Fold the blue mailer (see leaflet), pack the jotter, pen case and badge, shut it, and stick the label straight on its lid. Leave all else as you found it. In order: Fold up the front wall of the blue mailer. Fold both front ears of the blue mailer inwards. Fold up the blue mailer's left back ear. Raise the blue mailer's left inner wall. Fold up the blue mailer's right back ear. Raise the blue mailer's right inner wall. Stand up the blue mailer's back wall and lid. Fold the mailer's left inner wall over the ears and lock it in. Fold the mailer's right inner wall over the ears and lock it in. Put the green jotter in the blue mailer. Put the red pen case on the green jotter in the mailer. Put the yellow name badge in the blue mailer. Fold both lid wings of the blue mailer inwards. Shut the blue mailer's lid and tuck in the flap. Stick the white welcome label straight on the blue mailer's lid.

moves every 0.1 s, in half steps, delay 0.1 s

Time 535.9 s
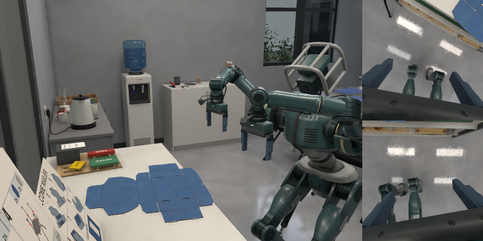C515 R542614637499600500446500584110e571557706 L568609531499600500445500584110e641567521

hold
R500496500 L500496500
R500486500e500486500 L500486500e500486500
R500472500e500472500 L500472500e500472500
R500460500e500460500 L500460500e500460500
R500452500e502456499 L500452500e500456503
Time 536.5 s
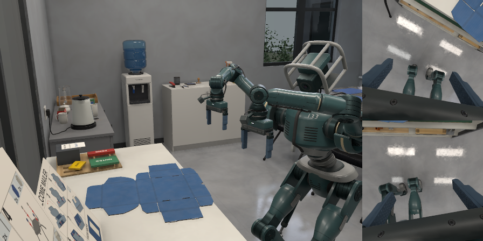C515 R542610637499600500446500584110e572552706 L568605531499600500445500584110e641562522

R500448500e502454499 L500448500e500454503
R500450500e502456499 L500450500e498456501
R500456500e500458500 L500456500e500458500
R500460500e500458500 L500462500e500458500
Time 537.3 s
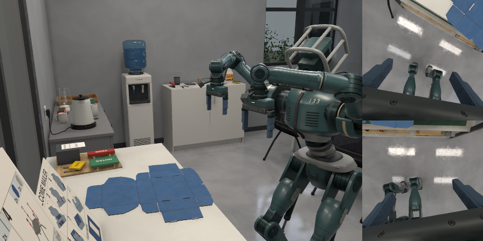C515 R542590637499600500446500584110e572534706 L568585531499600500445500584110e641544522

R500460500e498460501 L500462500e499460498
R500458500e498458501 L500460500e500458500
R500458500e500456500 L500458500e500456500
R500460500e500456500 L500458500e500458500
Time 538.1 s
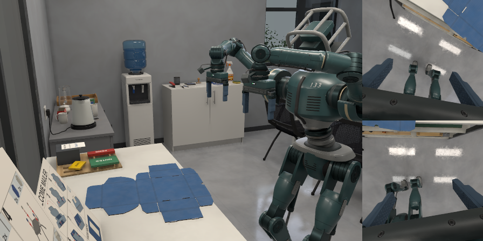C515 R542577637499600500446500584110e571519706 L568572531499600500445500584110e641529521

hold
hold
hold
B502501498
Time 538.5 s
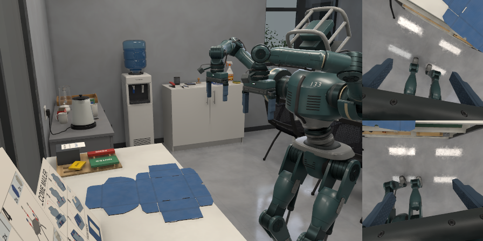C515 R542577637499600500446500584110e571519706 L568572531499600500445500584110e641529521

B510502492
B522504483
B535507474
B546509466
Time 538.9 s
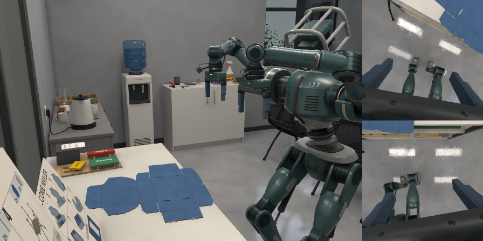C515 R537577637499600500450500586110e569519704 L558572530499600500449500586110e631529517

B555511459
B562511454
B565512451
B567511450
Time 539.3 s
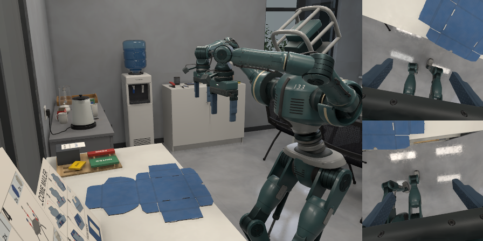C515 R518577636499600500463500593110e561519699 L523572527500600500462500593110e598529505

B565511451
B561511454
B554510459
B545509465
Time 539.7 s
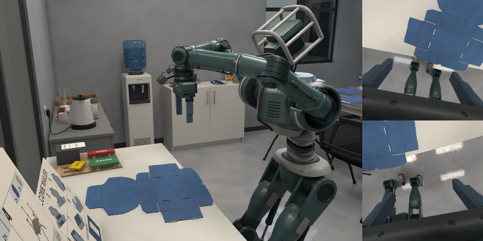C515 R503577638499600500474500596110e552519694 L495572528500600500473500596110e563529497

B535507473
B522504483
B510502492
hold
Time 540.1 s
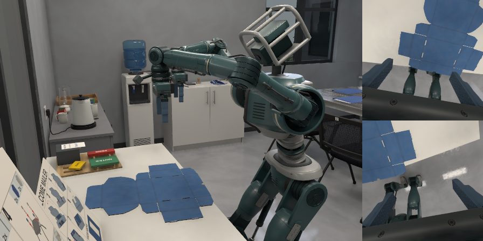C515 R495577639500600500479500598110e548519693 L482572531500600500479500598110e547529496

hold
hold
hold
hold
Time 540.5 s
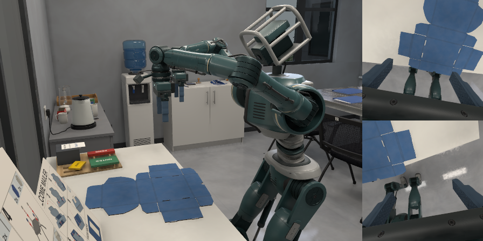C515 R496577639499600500479500598110e548519693 L483572531500600500478500598110e548529496

hold
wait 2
R500502500496504501500
R500504497490510500500e508506511
R500508497484516502500e513508515
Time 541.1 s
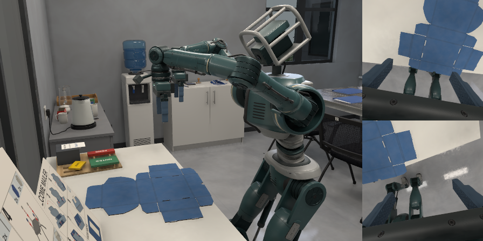C515 R496577639499600497482503598110e549520694 L483572531500600500478500598110e548529496

R499508496478520501500e518510519
R498510494473526500500e520516525
R497508490467532499500e524522530
R495508486462536498500e527528535
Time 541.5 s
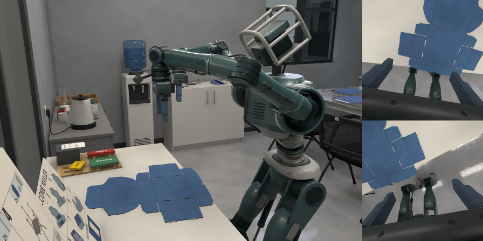C515 R496579638497598479500521598110e553523699 L483572531500600500478500598110e548529495

R492506481455542495500e528534536
R488502477448548493500e530538538
R484496474442554487500e531546540
R477488472436558482500e529556541
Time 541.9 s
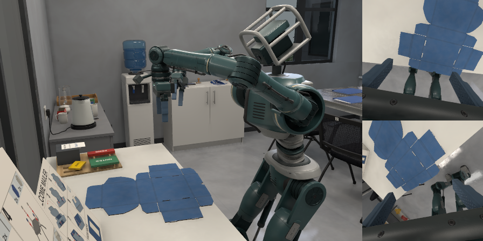C515 R493580633489584447532553578110e559531707 L483572531499600500478500598110e548529495

R470480472429562477500e524564537
R464474474425564470500e523568535
R458468476419566462500e518576532
R452468480414566451500
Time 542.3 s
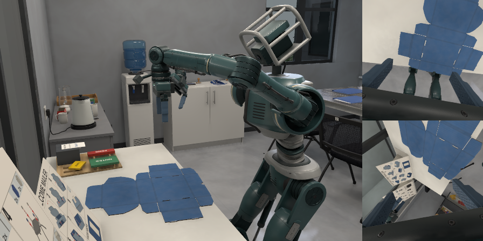C515 R485574627469545417573567509110e564545714 L483572531500600500478500598110e548529496

R445470485409562442500
R440476489406558434500e487588512
R439488487407552429500e479590508
R440504481407546421500e468592496
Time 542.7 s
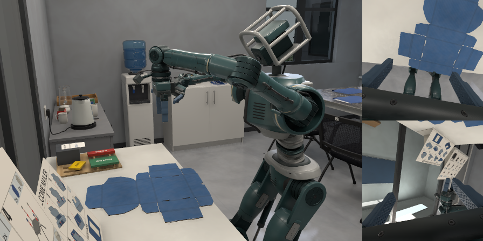C515 R475570624450511414586520452110e562563717 L483572531499600500479500598110e548529496

R444522473411538416500e457582489
R452540460414532411500
R463552445423528410500
R477572430431524407500
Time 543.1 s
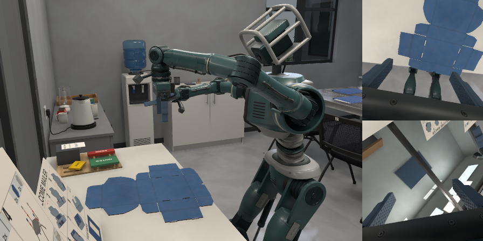C515 R465577616432499426558438447110e551578713 L483572531499600500478500598110e548529495

R493582421441520407500e431542458
R512592413454518408500e429528455
R529594410466516411500e427514449
R546598413477516416500e429506445
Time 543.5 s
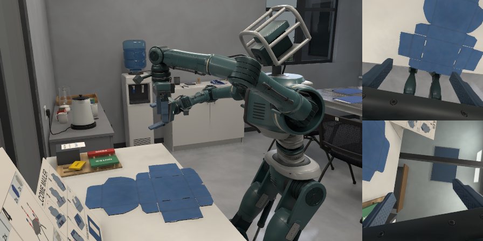C515 R466595598429521433497404473110e537585703 L483572531500600500478500598110e548529496

R559596424489518422500e431496441
R566596438499520430500e435486443
R572592456507520438500e440476444
R571584476516520447500e448474444
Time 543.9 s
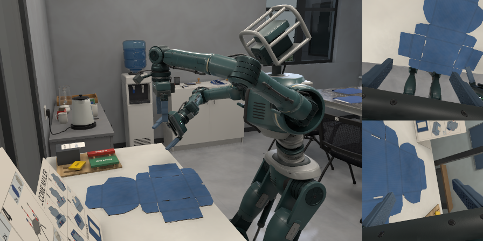C515 R479615585439553441447417480110e523583692 L483572531499600500478500598110e548529496

R569576493521522453500e453470448
R562566507525524463500e457466447
R554556520526524471500e464462452
R545546529528522480500e470466458
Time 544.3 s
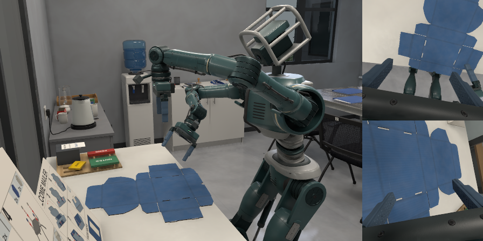C515 R492629586449576461424439480110e514576681 L483572531500600500479500598110e548529496

R536538536527520486500e477470460
R527528535525518490500e480472465
R522520534520516493500e486474473
R515512528517512496500e489476478
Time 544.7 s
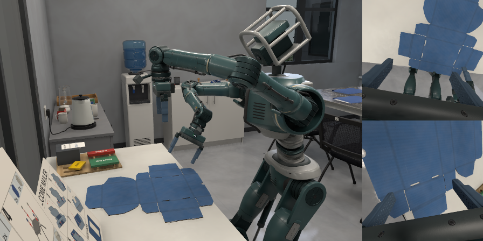C515 R498636594451586483416448482110e510571674 L483572531499600500479500598110e548529496

R511508522513508498500e492482481
R505504514509506499500
R502502506
hold
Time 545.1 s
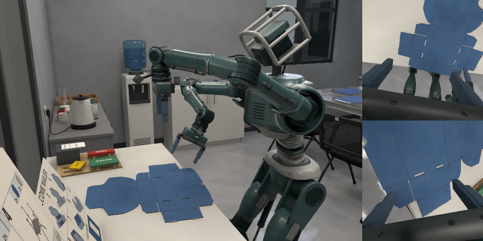C515 R499636596451587490415450482110e509568672 L483572531500600500478500598110e548529496

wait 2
L500502503
L500504510504498499500
L501510522512496499500
L500516534519494499500e497508495
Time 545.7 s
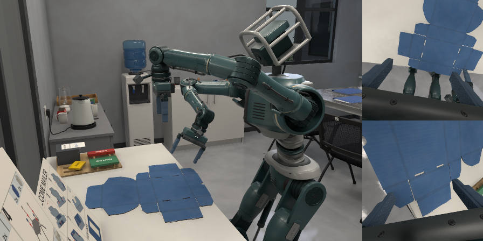C515 R499636596451587490415450482110e509568672 L483572532500600502478498597110e547530495

L499520550528492497500e497510495
L500522566534490496500e494516495
L503522579540486491500e491524491
L504518588548480488500e490526490
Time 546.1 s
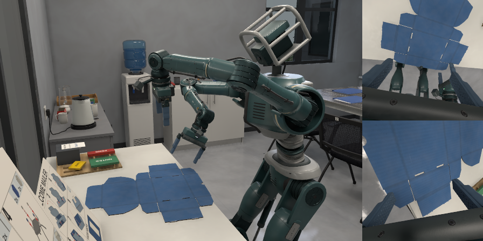C515 R499636596451587490415450482110e509568672 L483577543501597522471479593110e546533494

L505510597554474483500e491530487
L506500601558468478500e491534487
L504488605563464472500e491536487
L498478604568458464500e491540487
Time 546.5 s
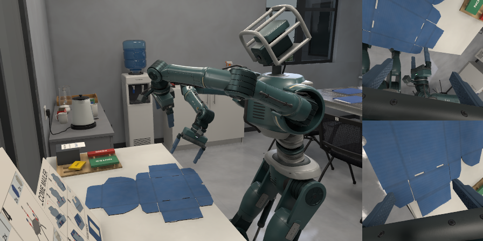C515 R499636596451587490415450482110e509568672 L484578564505581558450452572110e544540492

L491464597571452454500e490546485
L480456583571448444500e492546486
L468450565572444432500e494548485
L453454544570442423500e496554483
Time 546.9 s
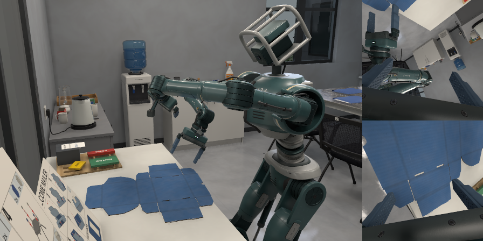C515 R499636596451587490415450482110e509568672 L481571583500542591415451522110e542549490

L440464523569440414500e497556482
L429484504567440405500e498552487
L422506484566442399500e501552487
L422536470561444393500
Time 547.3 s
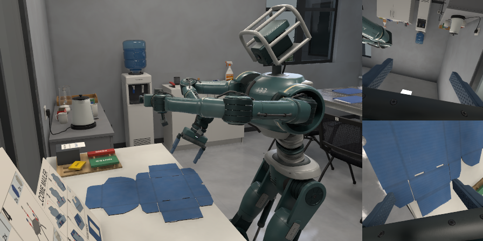C515 R499636596451587490415450482110e509569672 L468565586472503596405514472110e542559487

L429566460557446388500
L443596457554450383500
L461624456550452381500
L483640458543454381500e510546490
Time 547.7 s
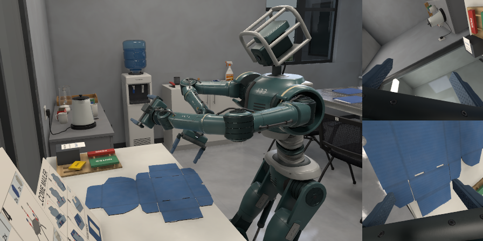C515 R499636596451587490415450482110e509568672 L455581578439504579463587467110e543571484

L504648458533454385500e512536489
L520642456525458391500e508532494
L528624453516458402500
L536600457510464414500
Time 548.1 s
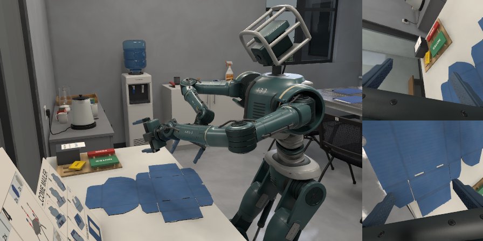C515 R499636596451587490415450482110e509568672 L456610569433541562545589491110e545578482

L545584460505468420500
L555570463502474427500e505502494
L560556470502480434500e503510498
L563546477501484440500
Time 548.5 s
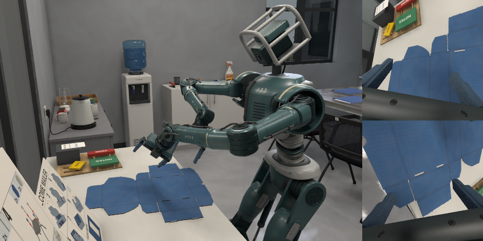C515 R499636596451587490415450482110e509568672 L468628561455573551588546510110e546579481

L564536484500486446500
L560526487501488453500
L552518490501492460500
L543510491500494468500
